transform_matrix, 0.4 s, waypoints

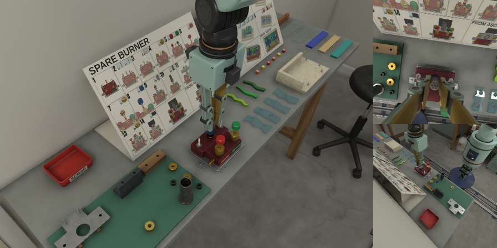R 774 -219 108, 0 0 -100, 0 -100 0, 23. Camera 408 293 753, 46 -51 -73, -74 -67 0
matrix: 1.000 0.003 0.001 0.774 0.003 -1.000 0.000 -0.219 0.001 0.000 -1.000 0.108; gripper: 0.023

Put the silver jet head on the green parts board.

matrix: 1.000 0.002 0.002 0.774 0.002 -1.000 0.000 -0.206 0.002 0.000 -1.000 0.153; gripper: 0.000
